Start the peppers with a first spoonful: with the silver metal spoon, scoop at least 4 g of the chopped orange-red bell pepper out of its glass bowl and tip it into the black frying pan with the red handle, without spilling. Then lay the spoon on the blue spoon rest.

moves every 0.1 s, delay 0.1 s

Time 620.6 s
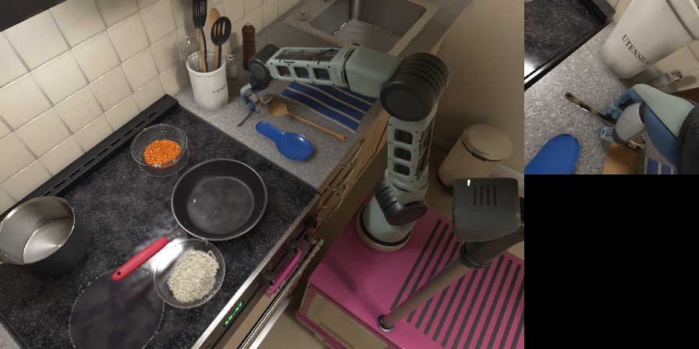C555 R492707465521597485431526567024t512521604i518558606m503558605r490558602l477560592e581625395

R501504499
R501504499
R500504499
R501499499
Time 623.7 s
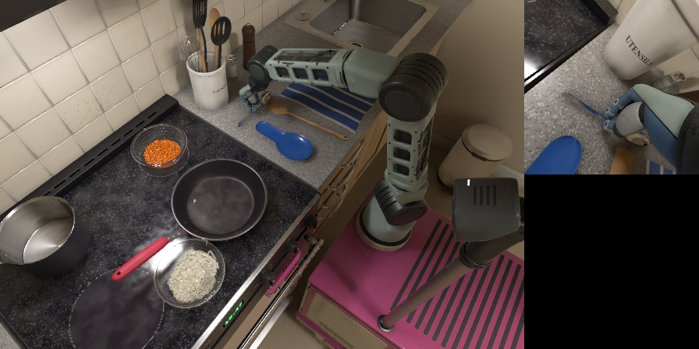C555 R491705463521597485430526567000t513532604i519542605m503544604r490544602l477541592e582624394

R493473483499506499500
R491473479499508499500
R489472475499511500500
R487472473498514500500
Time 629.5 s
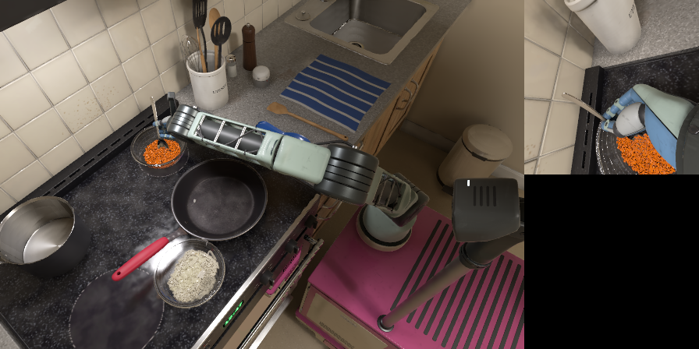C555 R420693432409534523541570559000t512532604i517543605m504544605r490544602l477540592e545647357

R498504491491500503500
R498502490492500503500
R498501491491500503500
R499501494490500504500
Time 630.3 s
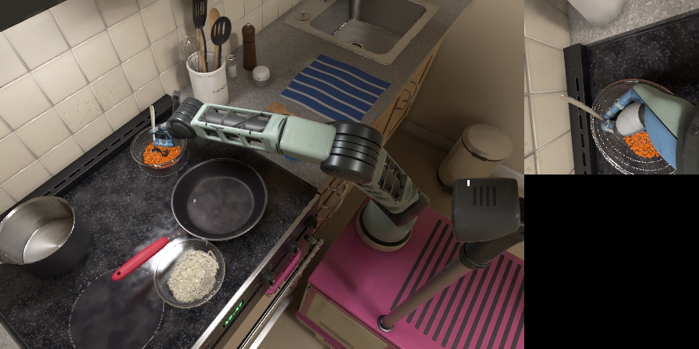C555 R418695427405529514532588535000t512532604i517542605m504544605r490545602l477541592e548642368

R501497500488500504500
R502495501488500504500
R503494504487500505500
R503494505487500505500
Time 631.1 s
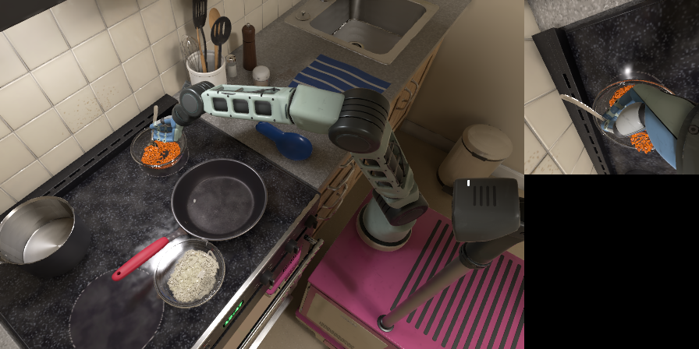C555 R419691429402520504520598499000t513532604i517542605m504544604r490545602l477541592e553636385

R503492505487500505500
R503492505487500504500
R503492506487500504500
R503493505488500504500
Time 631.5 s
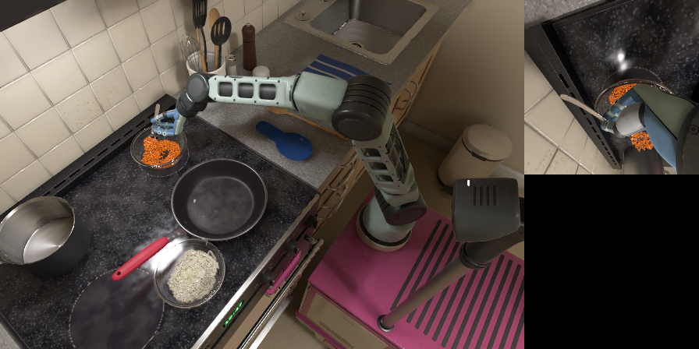C555 R420688432401514501513597480000t513532604i517542605m504544604r490545602l477541592e555635391

R503494504491500504500
R502496501494499503500
hold
R501498500499500500500
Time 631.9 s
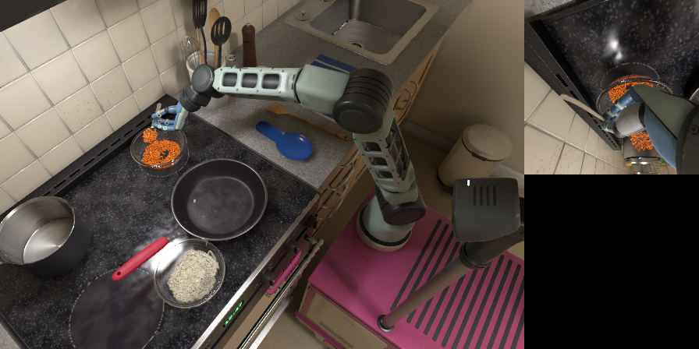C555 R420686433400509499508594468000t513532604i517542605m504544604r490545602l477541592e556634394

hold
hold
hold
hold
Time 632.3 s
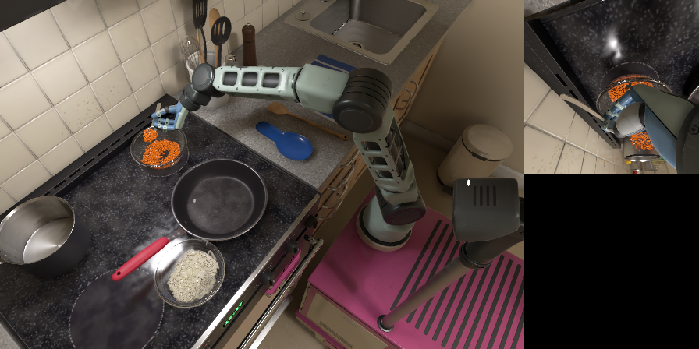C555 R420686433400509499509594468000t513532604i517542605m504544604r490545602l477541592e556634395

R501499499
R501499498
hold
hold
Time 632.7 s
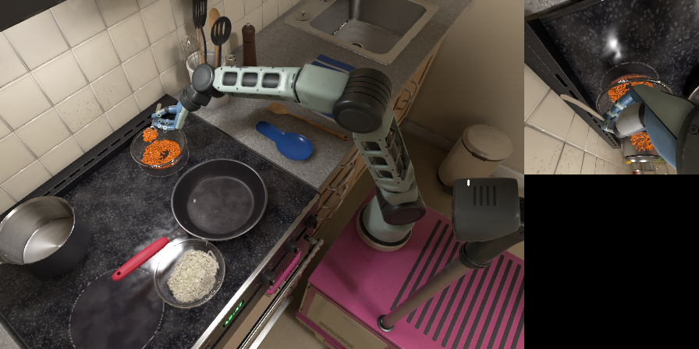C555 R420686433400509499509594468000t513532604i517542605m504544604r490545602l477541592e556634394

hold
R502498498500499500500
R504497497500497500500
R508496494501495501500
R511496492501492501500
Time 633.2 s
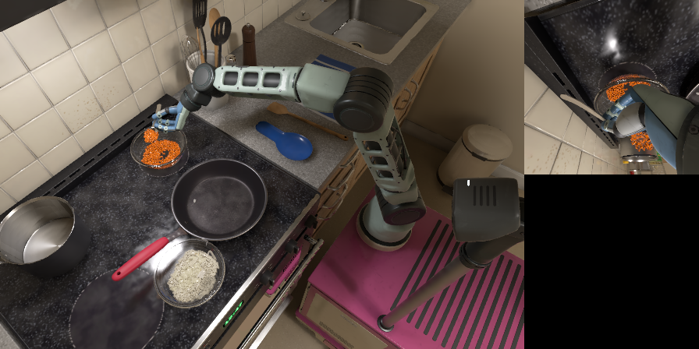C555 R422686431400509495510594469000t513532604i517542605m504544604r490545602l477541592e557633395

R513496488501489500500
R514496486501487500500
R515496485501486501500
R516497484501485501500
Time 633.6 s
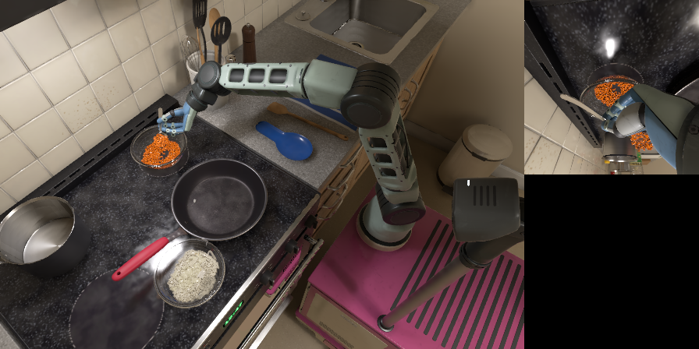C555 R428685425403508477515595473000t513532604i517542605m504544604r490545602l477541592e561632397

R515497483501484500500
R515498483501484500500
R515499482501485500500i500492497m500498499r500497499
R516499481501485500500
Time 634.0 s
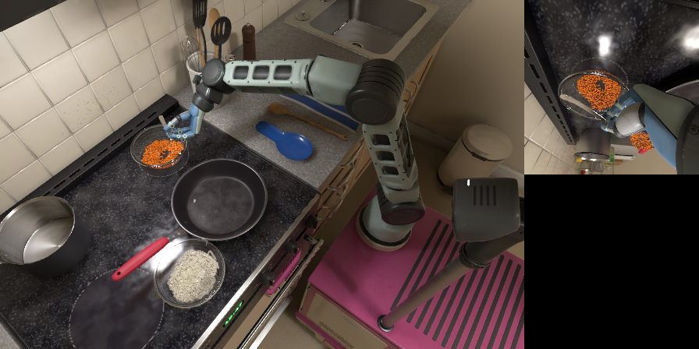C555 R434685417411509455520596478000t513532604i518542605m504544604r490545602l477541592e563631398

R516499482501485501500
R515500481501484501500
R516500480501484500500
R516501480501485500500
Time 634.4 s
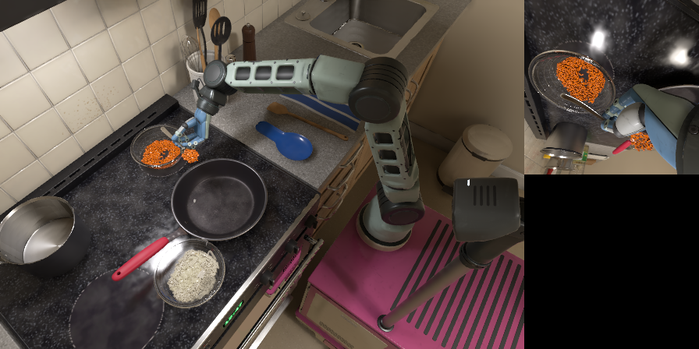C555 R441685408424509436524596485000t513532604i519542605m504544605r489544602l477541592e565630399

R517501479502485500500
R518502478502484500500
R518503478502485501500
R518504477502485501500
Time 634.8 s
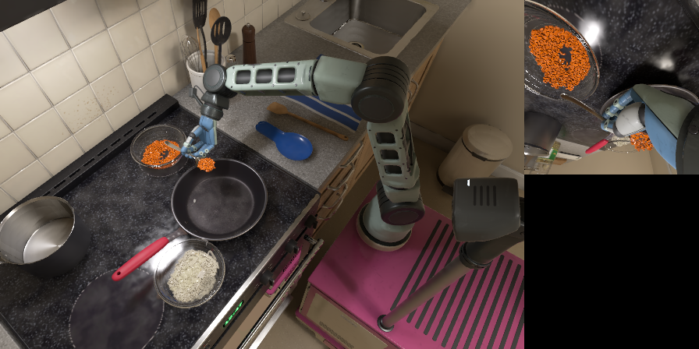C555 R449687399440511421525597494000t513532604i519542605m504544605r489544602l477541592e566630398

R517504479504487501500
R515504482507489501500
R512504485510491501500
R508504489512493501500
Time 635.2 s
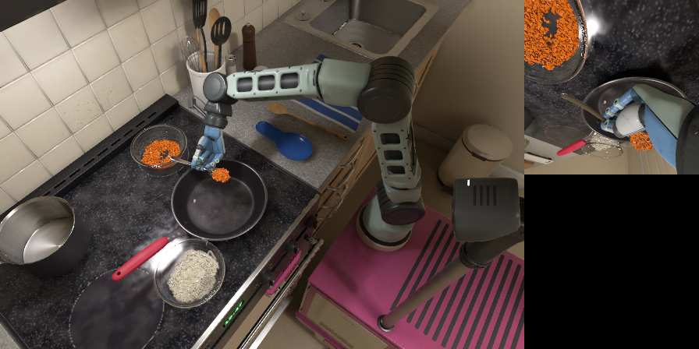C555 R455689391454518413524597508000t513532604i519542605m504544605r489544602l477541592e569628396

R505504493515496501500
R502504496518498501500
R501503497519499501500
R501503497519500500500
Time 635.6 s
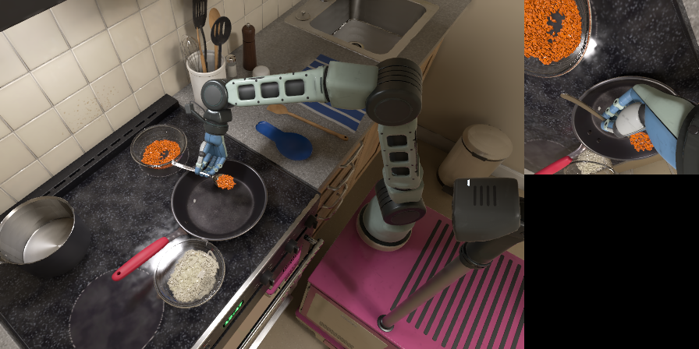C555 R457692389458539418522592533000t513532604i519542605m504544605r489544602l477541592e572627393

R501501497519502499500t502513495r501496498
R501499497519503498500
R501498497518503497500
R501497497518504496500
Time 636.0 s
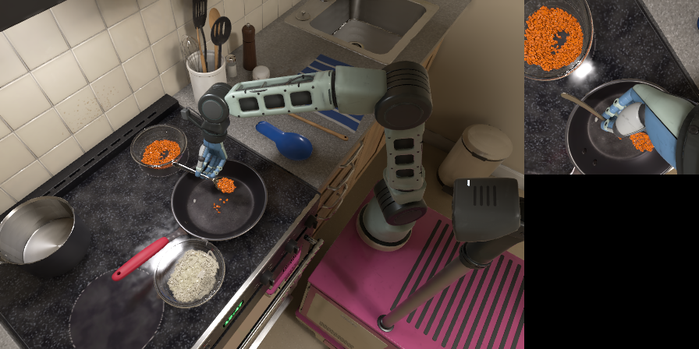C555 R457694388457561434526579556000t513532604i519542605m504544605r490544601l477541592e574627389

R501497497518504495500
R501497496518504495500
R501498496518504496500e495503483
R501498496518505496500
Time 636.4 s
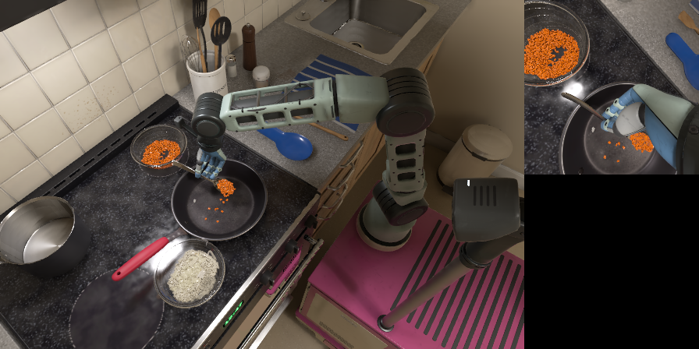C555 R457693388458579456535559573000t513532604i519543605m504544604r490544601l477541592e573627383

R501498496518505496500
R501498497518504495500
R501498496518504495500
R501498496518505495500
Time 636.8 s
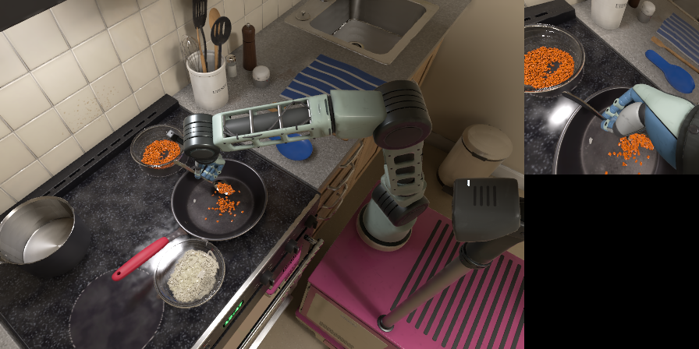C555 R457693387462591482544535583000t513532604i519543605m504544604r490543601l477541592e569630376

R501498496518504496500
R501499496518504496500
R500499496518504495500t501513495i498491496r500498499
R500499497518505495500
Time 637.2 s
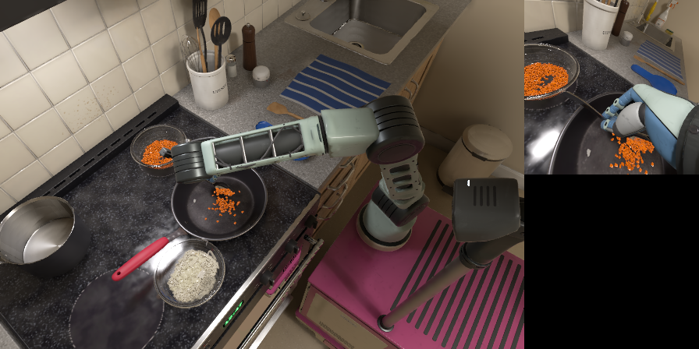C555 R457693387468594510551508586000t513532604i519543605m504544604r490543601l477541592e563633368

R501499497518505496500
R501499496518504496500
R501500497518504495500
R500500497517504496500
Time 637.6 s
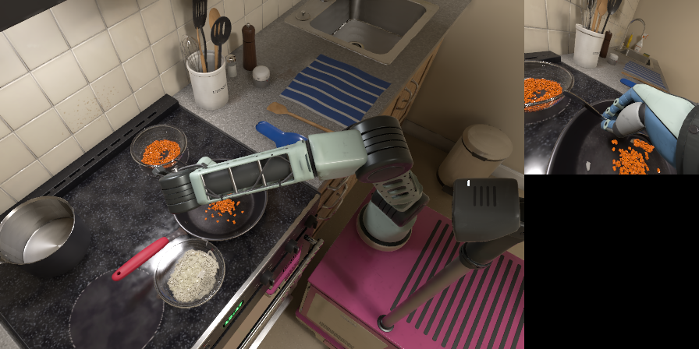C555 R457693386476590537556482581000t513532604i519543605m504544604r490543601l477541592e557639360

R500500497514503497500
R501499498512503497500
R501499499508502498500
R501499499505501499500
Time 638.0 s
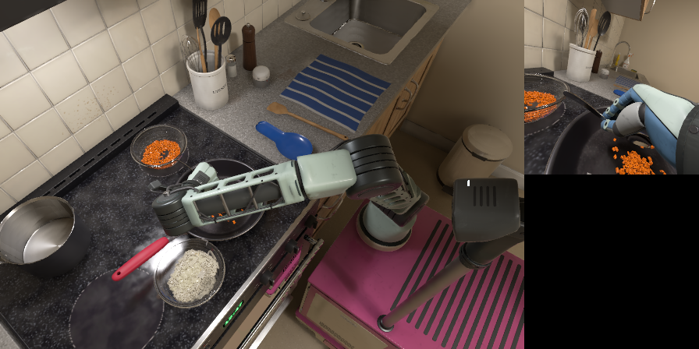C555 R457693386482583553558466574000t513532604i519543605m504544604r490543601l477541592e553643354

hold
hold
hold
hold
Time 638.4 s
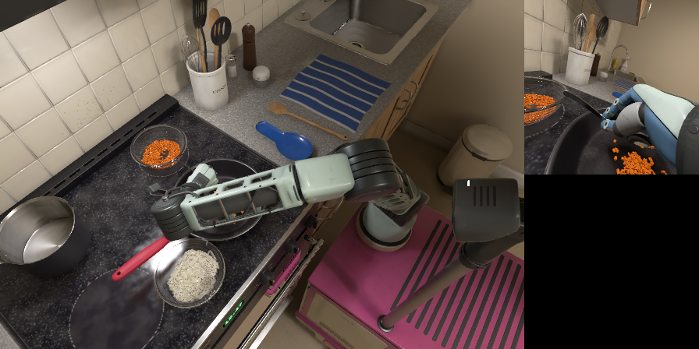C555 R457693386482582555558464573000t513532604i519543605m504544604r490543601l477541592e553644353

hold
R502499501
hold
Ri498490496m499499500
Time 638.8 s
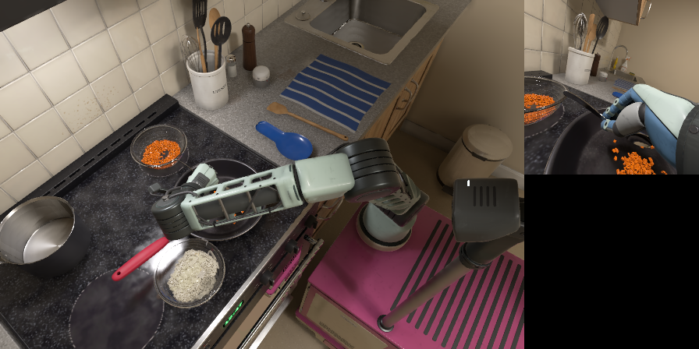C555 R457693386482582554558464573000t513532604i519543605m504544604r490543601l477541592e553643354

hold
hold
R501497501498500500500
R502495502494499499500
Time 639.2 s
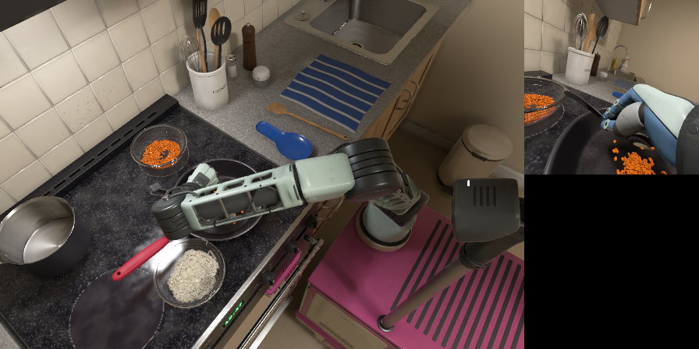C555 R457693386482583554558465573000t513532604i518543606m503544605r490543601l477541592e553643354

R504492503490498499500
R505489505486498500500
R507487507481498499500
R510486510477498499500
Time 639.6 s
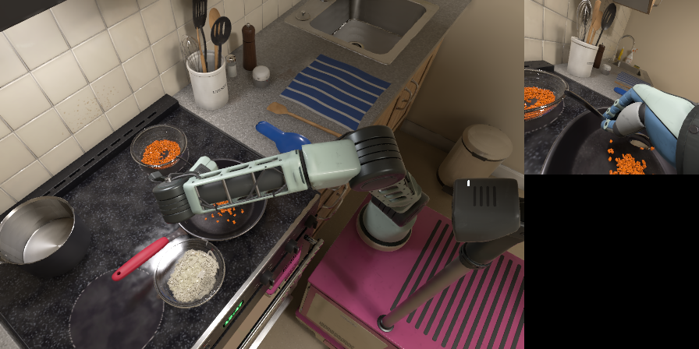C555 R459690388482592534556481581000t513532604i518543606m503544605r490543601l477541592e557638361

R512486513477498500500t500513495i499489495r500499500
R514486516477499500500
R519487519478501500500
R524488523478503501500
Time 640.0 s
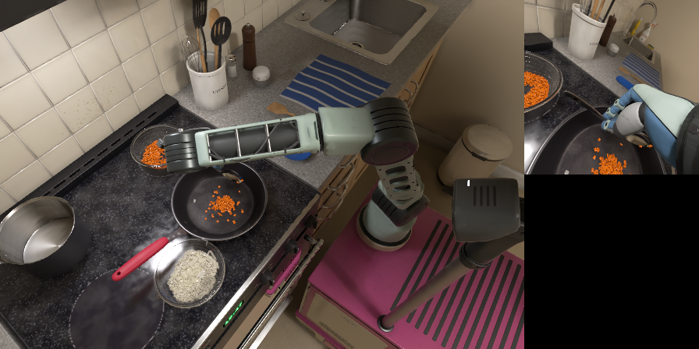C555 R465685394482598501555509583000t512532604i517542605m503544605r489544602l477541592e565632374

R528491526480504501500
R531493528483505501500
R533495530486506501500
R534497532489507502500
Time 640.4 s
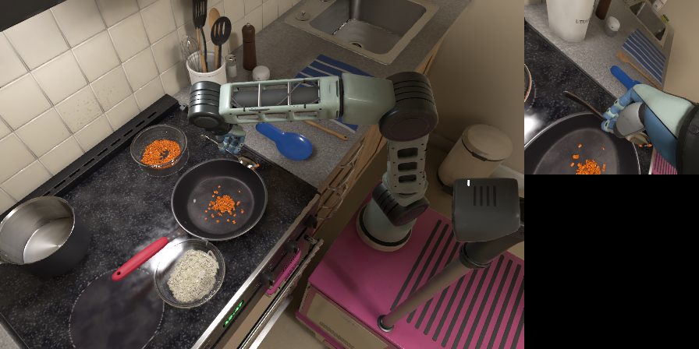C555 R478682405479595477560531573000t512532604i517542605m503544605r489544602l477541592e577626385

R534500530492507501500
R534501530494507501500
R534503530495506501500
R534504530496506501500
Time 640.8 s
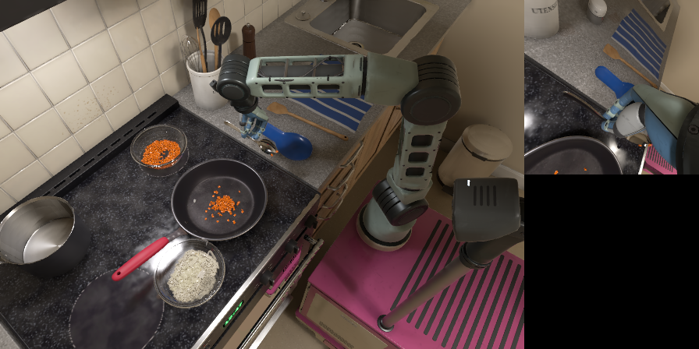C555 R492683418474592470566540563000t512532604i517542605m503544605r489544602l477541592e590623392

R533507528497507500500
R532510527498507500500
R530516526499506500500
R528520524499506500500
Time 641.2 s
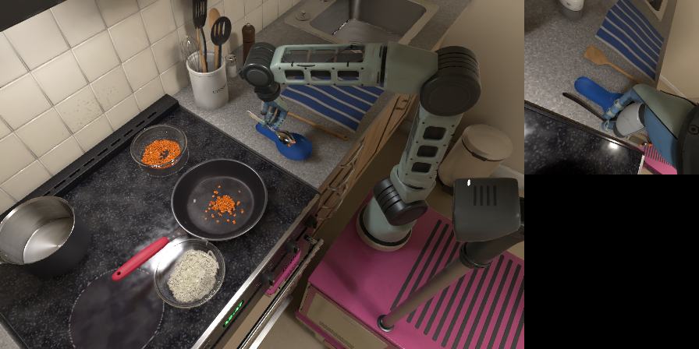C555 R506688430470590469572542555000t512532604i517542605m503544605r489544602l477541592e601621396

R523523519500505500500
R517523513500504500500
R511518508
R506511505500501500500
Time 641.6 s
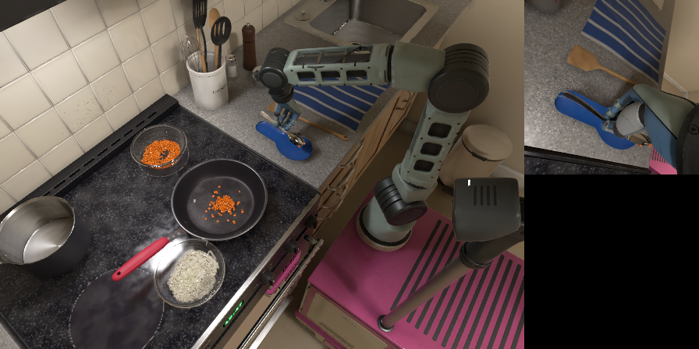C555 R513698437468590470575543550000t512532604i517542605m503544605r489544602l477541592e604621398

R503505501
hold
hold
hold
hold
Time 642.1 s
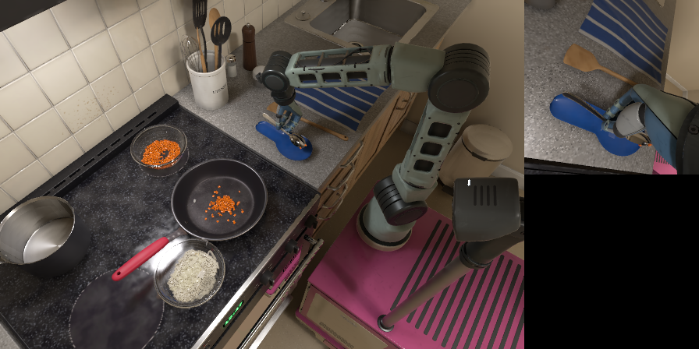C555 R514699438468590470575543550000t512532604i517542605m503544605r489544602l477541592e604621398

R500499499
R499499499i499490496m501498499
hold
R500499499
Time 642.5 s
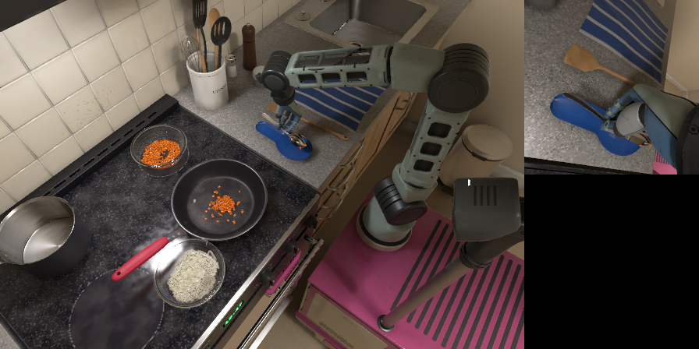C555 R514700438468590470575543550000t512532604i517542605m503544605r489544602l477541592e604621398

hold
hold
R501502499
R501506498
R501509498
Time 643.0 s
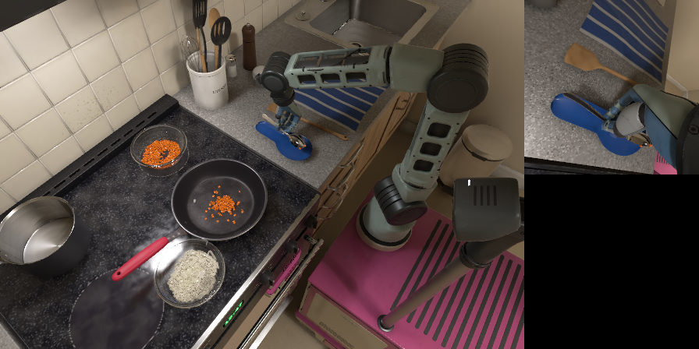C555 R514701437468590470575543550000t512532604i516542605m504544605r489544602l477541592e604621398

R501511498
R501511499
R501509499
R501505499
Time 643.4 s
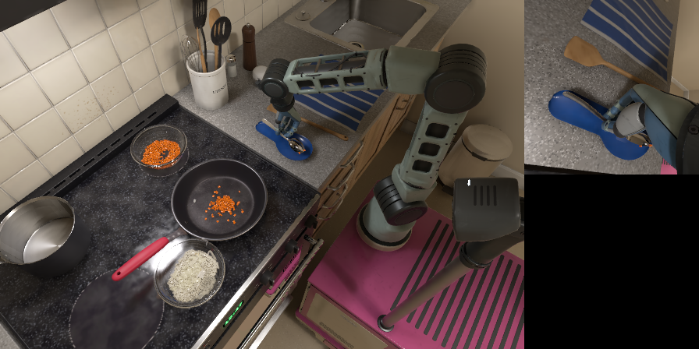C555 R514706437468590470575543550000t512532604i516542605m504544605r489544602l477541592e602621397

R501503500
hold
hold
hold
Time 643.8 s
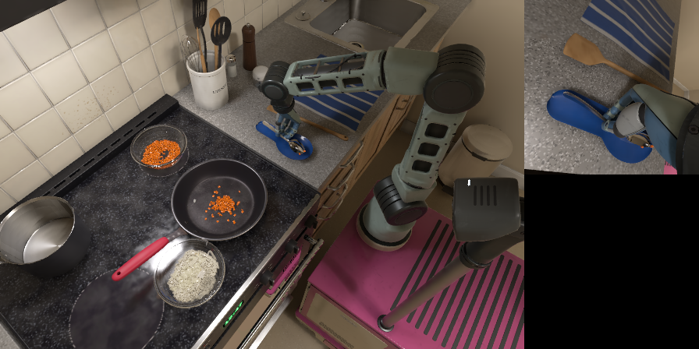C555 R514707437468590470575543550000t512532604i516542605m504544605r489544602l477541592e602621397

Rt502513496i500489495
Rt502512496
R500499498t501506498i500495498m500499499r500499500
R499498498t500501500i500501500m500501500r500501500
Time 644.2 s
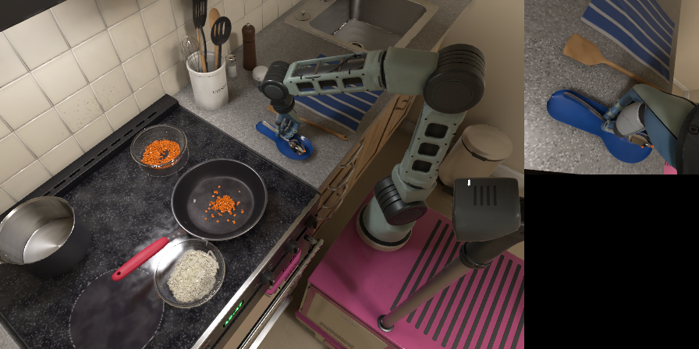C555 R514707437468590470575543550000t512531605i516542605m504543605r489543602l477541592e602621397

R498498498t500499499i500502500m500502500r500502500l500502500
R498498498t500498499i500503500m500503500r500503500l500503500
R498498498t500496500i500504500m500504500r500504500l500505500
Rt500496500i500507500m500505500r500505500l500510501
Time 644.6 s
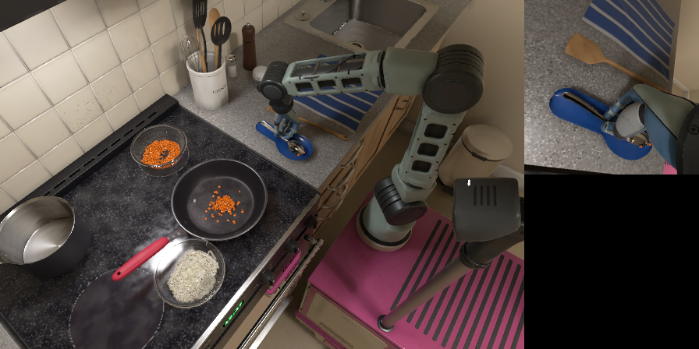C555 R513706436468590470575543550004t512529604i516546605m504546605r489547602l477543592e601621397

R500497499t501494501i500509500m500508501r500508500l499513500
R501496499t501496500i501507500l500508500
R501492499t501498500l500505499
R501486499t500501500i501500500m500501500r500501500
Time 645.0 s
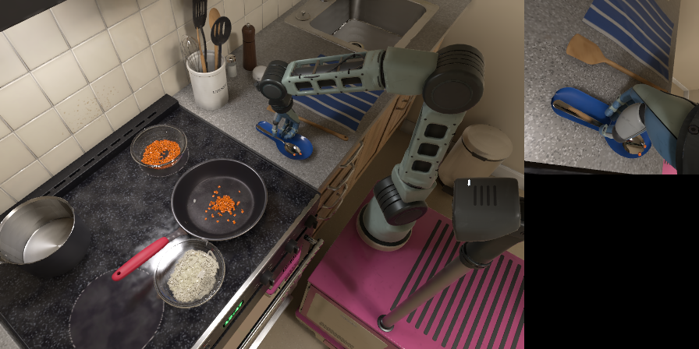C555 R513705436468590470575543550017t512524604i517554605m504554605r489554602l477555592e602621397

R503478498t500493500i500508500m500508500r500508500l500509500
R505469496t500484500i500516500m500516500r500512501l499517500
R507461494i500515500m500515500r500512501l500515500
R509457492r500510500e521500507
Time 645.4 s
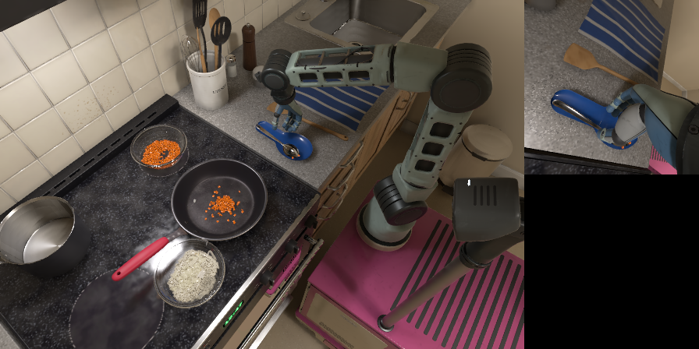C555 R514692435468590471575543550042t512512605i517567606m504567606r489565603l477570592e608621398

R509458492
R508463493
R507471495
R505481496
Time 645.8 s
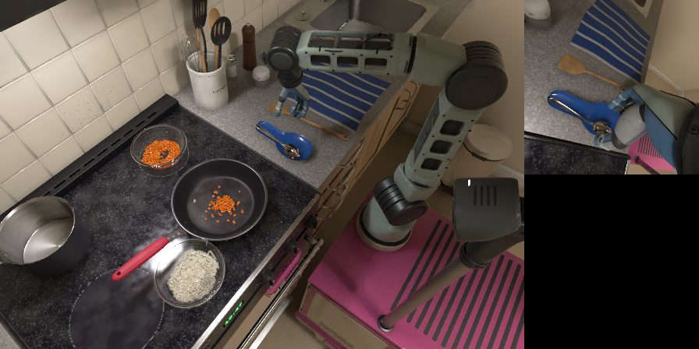C555 R518677432468590471575543550049t513508604i517570605m504570605r489571602l477572592e614621400

R503489497
hold
hold
hold
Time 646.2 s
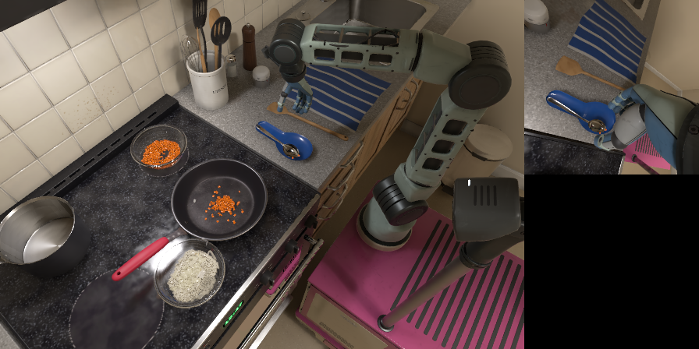C555 R519674432468590471575543550049t513508604i517570605m504570605r489571602l477572592e615621400

hold
hold
hold
hold
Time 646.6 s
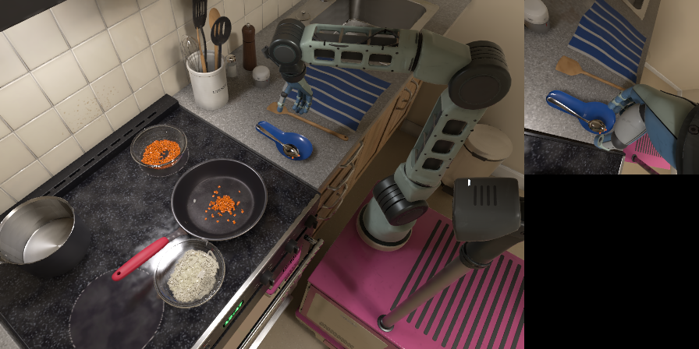C555 R519674432468590470575543550049t513508604i517570605m504570605r489571602l477572592e615621400

hold
hold
hold
hold
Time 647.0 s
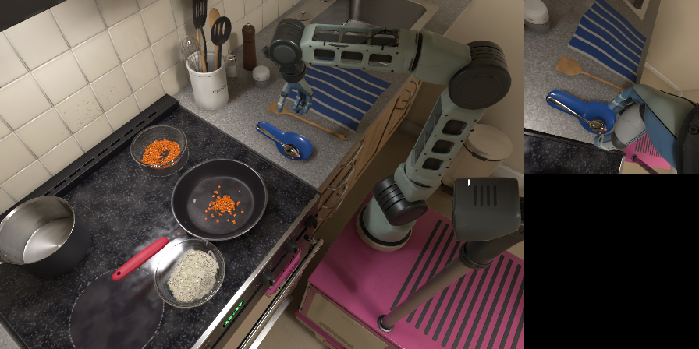C555 R519674432468590470575543550049t513508604i517570605m504570605r489571602l477572592e615621400

done
